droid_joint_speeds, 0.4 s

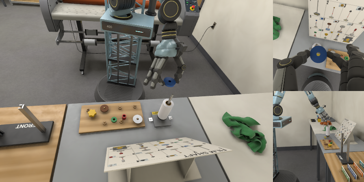R joints -47 20 -16 128 119 1 -21, 607 334 282, 50 24 -83, 44 -90 0, 50, tips 0 -38 176, 30 98 176, 0 35 178, -30 105 172. Torso joints 579. Base. Camera 1073 194 701, -66 0 -75, -13 99 11

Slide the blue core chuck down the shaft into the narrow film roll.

[0.60, 0.07, 0.66, -0.18, -0.06, -0.16, -0.12, 0.76, 0.000, 0.000, 0.000, 0.000, 0.000, 0.000, 0.000, 0.000, 0.000, 0.000, 0.000, 0.000, 0.000, 0.000, 0.000, 0.000]
